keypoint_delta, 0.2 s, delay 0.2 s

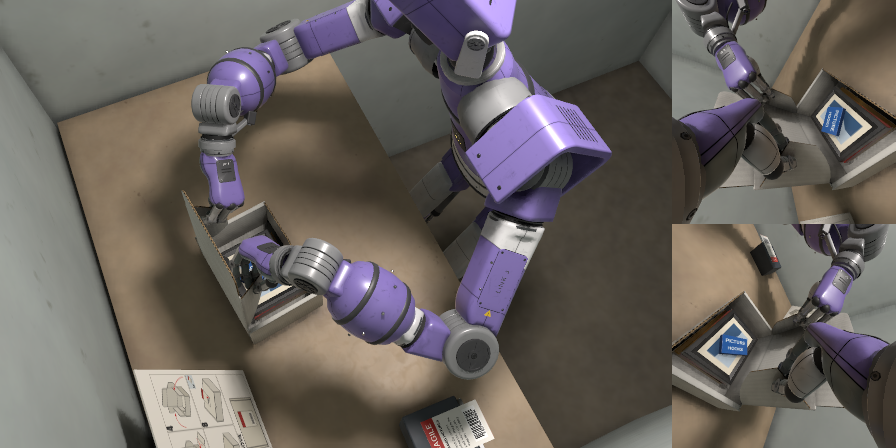R -232 1090 556, -41 88 -23, 47 -1 -88, 0, tips 17 27 123, 20 41 122, 5 38 120, -13 47 122. L -158 1090 428, -41 88 -24, 53 2 -85, 0, tips 17 -26 123, 20 -43 123, 5 -38 119, -13 -47 122. Base. Camera 2092, 0 90 44, 100 0 0

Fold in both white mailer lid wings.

R502502502498499497498499497t502537484i497482489m500497498r500500500 L502502502497499499497498499t502462484i498520488m500503499r500501500 B500500500
